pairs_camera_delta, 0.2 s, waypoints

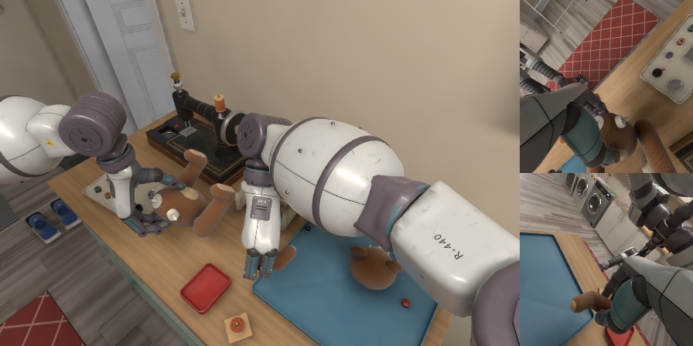R 5 177 619, -5 72 69, -15 68 -72, 25, tips 24 31 153, 29 78 155, 5 75 154. L -207 68 689, 60 26 76, 49 -87 -9, 69, tips 22 -14 153, 31 -104 155, 6 -103 154. Base. Camera 678, -6 -73 -69

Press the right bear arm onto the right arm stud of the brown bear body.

R: position x=-16 y=-10 z=-16 rotation rx=+11.5 ry=-5.7 rz=+0.3 grip=-16 thumb thumb_x=+5 thumb_y=+48 thumb_z=-20 index index_x=+1 index_y=-34 index_z=-15 middle middle_x=+2 middle_y=-15 middle_z=-7 | L: position x=+1 y=+0 z=+0 rotation rx=+0.1 ry=+0.0 rz=+0.0 grip=-15 thumb thumb_x=+4 thumb_y=-51 thumb_z=-14 index index_x=-1 index_y=+36 index_z=-7 middle middle_x=+0 middle_y=+20 middle_z=-4 | base forward=+0 left=+0 turn_left=+0.0
